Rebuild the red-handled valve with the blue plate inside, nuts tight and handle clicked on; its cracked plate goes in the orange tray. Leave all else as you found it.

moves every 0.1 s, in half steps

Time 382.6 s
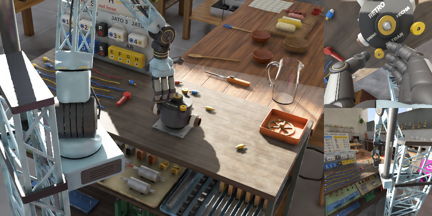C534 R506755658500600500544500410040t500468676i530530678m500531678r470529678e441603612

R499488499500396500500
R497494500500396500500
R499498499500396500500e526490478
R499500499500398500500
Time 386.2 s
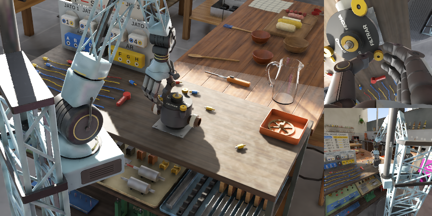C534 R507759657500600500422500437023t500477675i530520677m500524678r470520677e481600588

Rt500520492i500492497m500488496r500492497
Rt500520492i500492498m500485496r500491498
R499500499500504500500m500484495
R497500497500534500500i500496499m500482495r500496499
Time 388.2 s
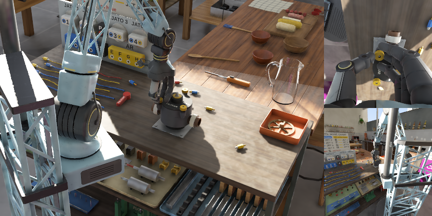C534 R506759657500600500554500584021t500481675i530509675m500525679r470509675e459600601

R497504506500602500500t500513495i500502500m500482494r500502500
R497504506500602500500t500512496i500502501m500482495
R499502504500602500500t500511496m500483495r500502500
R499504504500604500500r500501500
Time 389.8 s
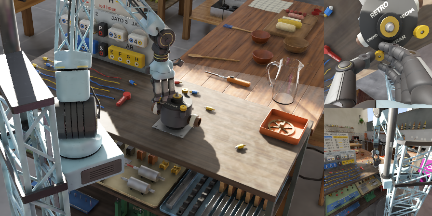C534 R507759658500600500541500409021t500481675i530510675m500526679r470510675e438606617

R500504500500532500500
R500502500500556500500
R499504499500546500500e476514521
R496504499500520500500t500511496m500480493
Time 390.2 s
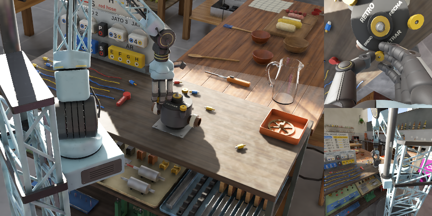C534 R507759658500600500516500401021t500482675i530510675m500526679r470510675e435608619

hold
hold
R496502499499498501500t500508497m500485495
Rt500503499m500495499
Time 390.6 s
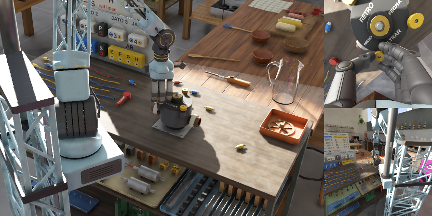C534 R507759658500600500516500401021t500481675i530510675m500526679r470510675e434608620

Rt500499500m500501500
Ri500501500r500501500
Rt500499500i500502500m500501500r500502500
Rt500499500
R499502499500498500500t500497500i500504500m500503500r500504500
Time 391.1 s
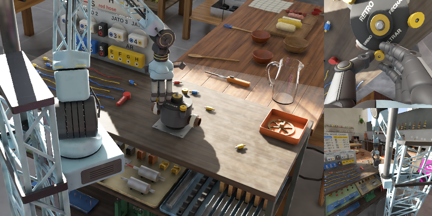C534 R507759658500600500516500401026t500479675i530512675m500528680r470512675e434608620

Rt500493500i500510501m500505499r500511501
Rt500487500i500515502m500507499r500515502
Rt500490501i500514503m500504499r500514503
Ri500510502m500500499r500509502
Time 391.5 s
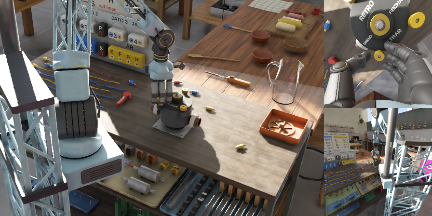C534 R507759658500600500517500401042t500469676i530526677m500534679r470526677e434608620

Rt500498500m500498499r500505501
R500492503500498500500t500497500i500505500m500500499r500505500
R499476504500494500500t500495500i500507500m500504500r500507500
R491462511500478500500t500495500m500503500
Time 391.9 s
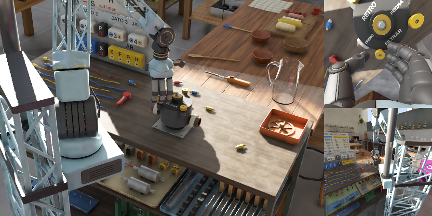C534 R506756659500600500520500402046t500465676i530533678m500534678r470533678e434608618

R483458522500450500500
R474466539500424500500
R467480552500406500500
R463492556500396500500
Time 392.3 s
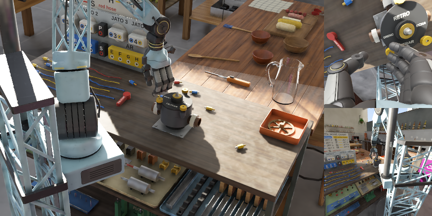C534 R500750667500600500569500427049t500463676i530535678m500535678r470535678e435603612

R461504555499390501500
R464508552500388503500e521502504
R467514549501388501500
R467516546501388501500
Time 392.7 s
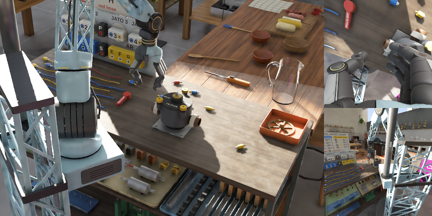C534 R493752677500600500600500498049t500462676i530535678m500535678r470535678e439604612

R468518545500390500500
R471518545501390501500
R470520544501390501500
R471520542501388501500
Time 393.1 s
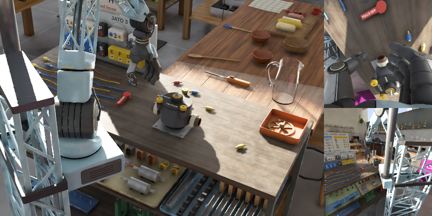C534 R487756686500600500572500569049t500462676i530535678m500535678r470535678e445605615

R470522544501388501500e525514520
R470524544501388501500
R470526544500390500500
R470528544500390500500
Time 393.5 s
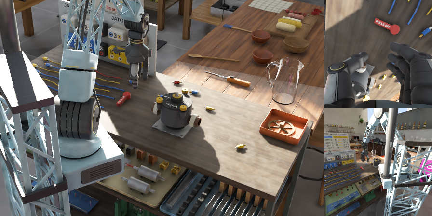C534 R480761695500600500502500600049t500462676i530535678m500535678r470535678e450609619

R470530546501388501500
R470534546501390501500
R468538548501392501500
R467540546500402500500e528536537
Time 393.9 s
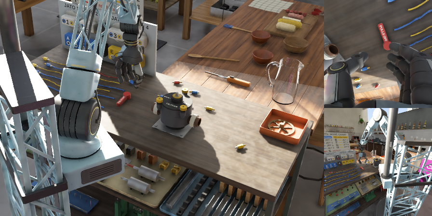C534 R474768705500600500432500573049t500462676i530535678m500535678r470536678e458614626

R470542544500416500500e522536537
R477540534501440501500e517534534
R486538520501470501500e512526527
R493530510
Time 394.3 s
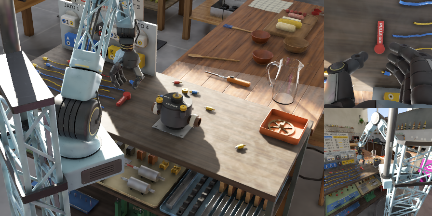C534 R469776711500600499410500544049t500462676i530535678m500535678r470536678e462621633

hold
hold
hold
hold
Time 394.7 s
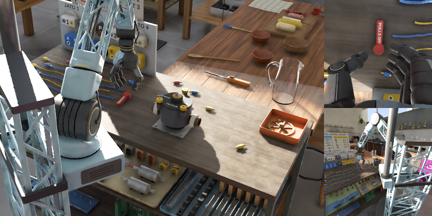C534 R469777711500600500411500545049t500462676i530535678m500535678r470536678e462622634

R500516500
R500532500
R500546500
R500550500t500502500i500499500m500499500r500498500
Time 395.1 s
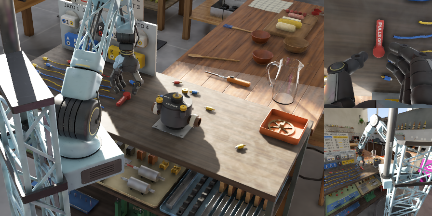C534 R469784711500600500411500545049t500462676i530535678m500535678r470535678e462625637

R500544497t500505500i500496500m500495500r500495500
R500532500t500509500i500492500m500492500r500492500
R500516500t500511500i500490500m500489500r500490500
R500504500t500512500i500489500m500489500r500489500
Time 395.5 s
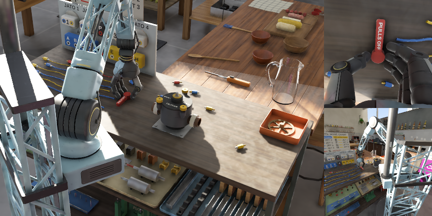C534 R469790711500600500411500545033t500471676i530527678m500527678r470527678e463629641

Rt500504500i500497500m500498500r500498500
Rt500507497i500499499m500496498r500499499
Rt500515493i500497498m500491496r500496497
Rt500521491i500492497m500486495r500491497
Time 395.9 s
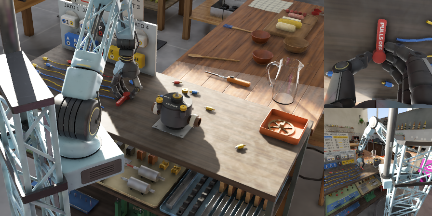C534 R469790711500600500411500545031t500476674i530523676m500530678r470522676e463629640

Rt500518493
Rt500518494i500491498m500479494r500493499
Rm500478494
Ri500491498m500477494
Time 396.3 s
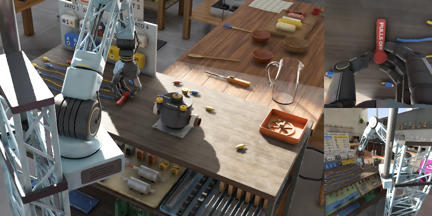C534 R469790711500600500411500545030t500478674i530522677m500530679r470514675e463629640

Rt500518493i500491497r500498499
hold
hold
R500486500
R501470499
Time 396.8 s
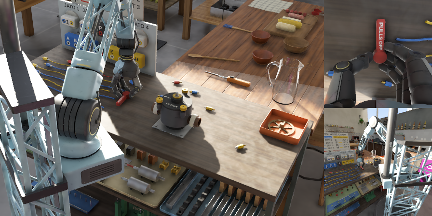C534 R469788711500600500411500545029t500477674i530521677m500530679r470513674e463629640

R507448493
R516434485
R533424468500502503500
R551420452
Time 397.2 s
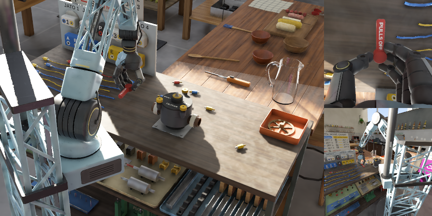C534 R474775707499600500411499546029t500477674i530521677m500530679r470513674e464621632

R567422440499504504500e523446427
R573426434499504504500t500518493m500477492
R579434429499504504500
R583438427499504504500
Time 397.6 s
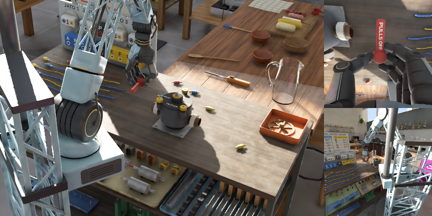C534 R489761694497600501412497548029t500477674i530521677m500530679r470513674e470610616

R584442423497504506500
R584444426497504506500
R586450422497504506500
R586454422497504506500
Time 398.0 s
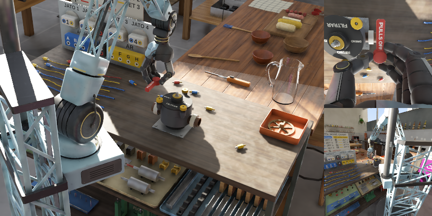C534 R506750679493600500414494550029t500477674i530521676m500530679r470513674e475604602

R586460425499504504500
R584468426497504503500e510488459
R573482434t500517494m500476492
R559496445499502501500
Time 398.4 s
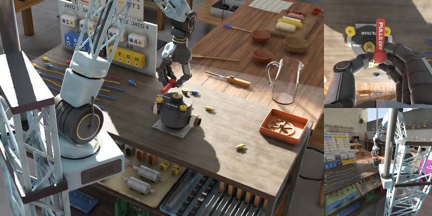C534 R522744665491600499415493552029t500477674i530521676m500530679r470513674e478601592

R539512465
R521520482
R506518494
hold
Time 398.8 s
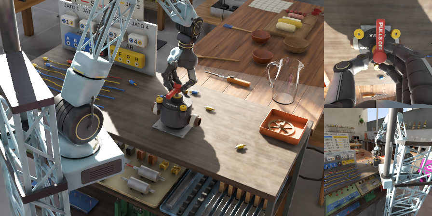C534 R526747661491600499415493552029t500477675i530521676m500530679r470513674e481602592

hold
R500498500
hold
R500502500
R500508500500500497500
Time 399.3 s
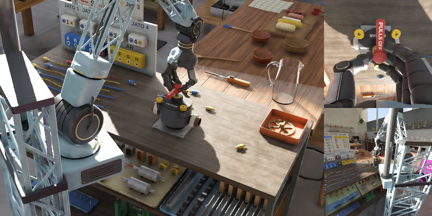C534 R526747661491600499415493552029t500477675i530521676m500530679r470513674e481602592

R500514500
R500516500
R501512499
hold
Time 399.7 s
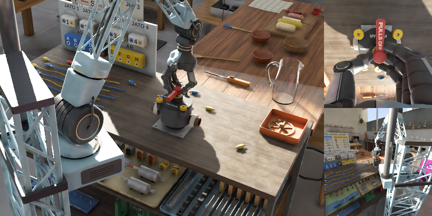C534 R526750661492600499415494552029t500477675i530521676m500530679r470513674e482603593

hold
R500500500
hold
hold
R500508500500498500500
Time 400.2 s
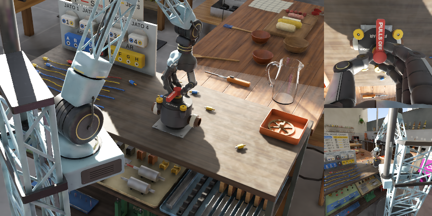C534 R526751661492600499415494552029t500477675i530521676m500530679r470513674e482603593

R500516500
R500520500
R500520500
R500522500
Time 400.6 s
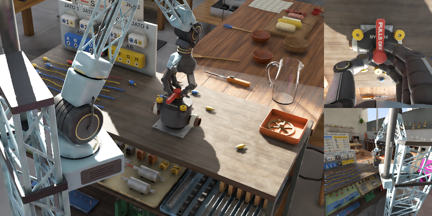C534 R526753661492600499414494551029t500477675i530520676m500529678r470513674e483604594

R500528500
R500526500t500520492m500482496
hold
R499512501
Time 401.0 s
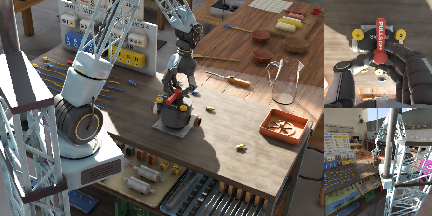C534 R527754661492600499415494552029t500479673i530521676m500531678r470513674e484604595

R497502500
hold
hold
R499504501
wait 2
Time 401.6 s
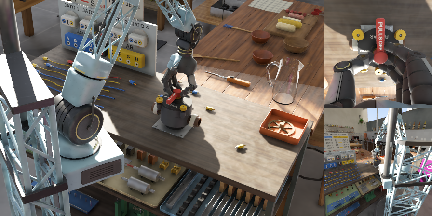C534 R527754661492600499415494552029t500479674i530522676m500531679r470513674e484604594

R497496503
R497488503
hold
R497492500
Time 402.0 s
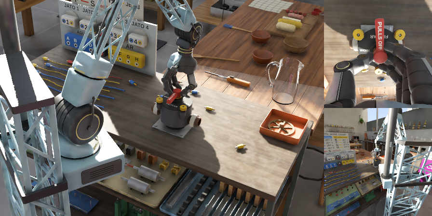C534 R526753661492600499415494552029t500478674i530521676m500531680r470513674e483604594

R499492501
hold
hold
R499498501500504500500t500510496i500496499m500490497
R499502501500506500500t500500499i500500501m500499500
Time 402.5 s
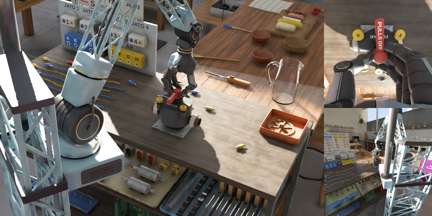C534 R526753661493600499415494553030t500478674i530521677m500531680r470513674e483604594

R499502501500506500500t500499500i500501500m500501500r500501500
hold
Rt500500499i500501499m500501500r500502500
Rt500499500i500502500m500501500r500502500
Rt500495500i500505500m500505500r500506501
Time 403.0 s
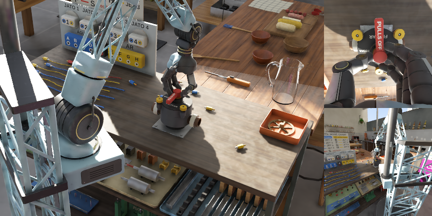C534 R526753661492600499416494555034t500475674i530523676m500533680r470514674e483604594

Rt500489501i500510501m500506499r500515503
Rt500486501i500511501r500518503
Rt500490501m500502498
Rt500495501i500505501m500499499r500509502
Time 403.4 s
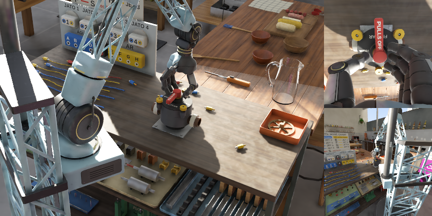C534 R526753661492600499416494555051t500464675i530533677m500538679r470531677e483604594

R500494500m500498500
R500482500501500499500m500498500
R500466500500500497500t500496500i500504500m500502500r500505500
R499450499499500496500t500493500i500508500m500506500r500508500
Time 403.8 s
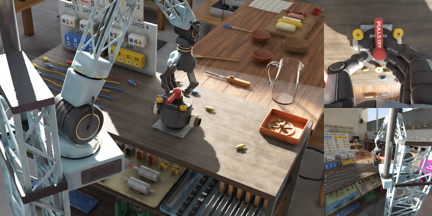C534 R526750661493600499416495555051t500462676i530536678m500536678r470535678e481602593

R499434499500500494500t500489500i500511500m500510500r500511500
R500420500501500493500t500488500i500512500m500511500r500512500
R499420499500500494500t500487500i500512500m500512500r500512500
R500428500500500494500t500487500i500512500m500512500r500512500
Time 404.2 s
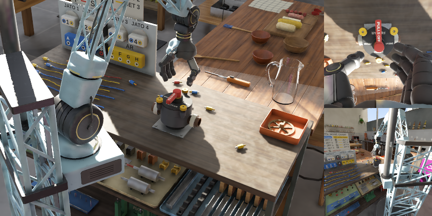C534 R526735661498600500416498555075t500450676i530549678m500548678r470548678e473597586

R500444500t500487500i500512500m500512500r500512500
R500458500500500497500t500488500i500512500m500512500r500512500
R500476500t500489500i500510500m500510500r500510500
Rt500493500
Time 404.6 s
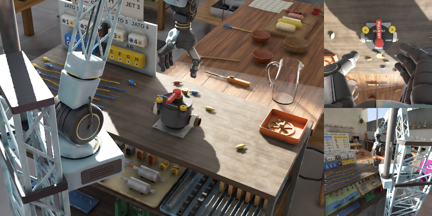C534 R526726661500600500416500555103t500436676i530563678m500562679r470562679e469595582

hold
R500500500
hold
hold
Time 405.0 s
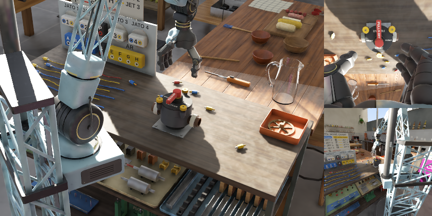C534 R526726661500600500416500555109t500433676i530565678m500565679r470565678e469595582

hold
hold
hold
hold
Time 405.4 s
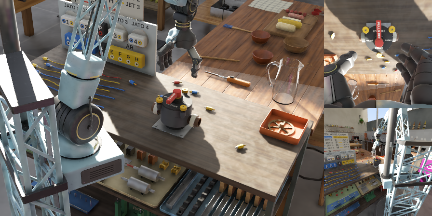C534 R526726661500600500416500555109t500433676i530565678m500565679r470565678e469595582

hold
hold
hold
hold
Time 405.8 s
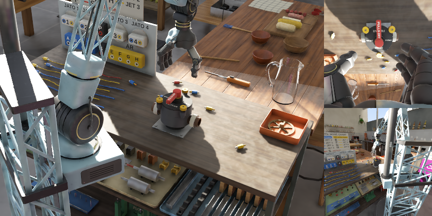C534 R526726661500600500416500555109t500433676i530565678m500565679r470565678e469595582

done
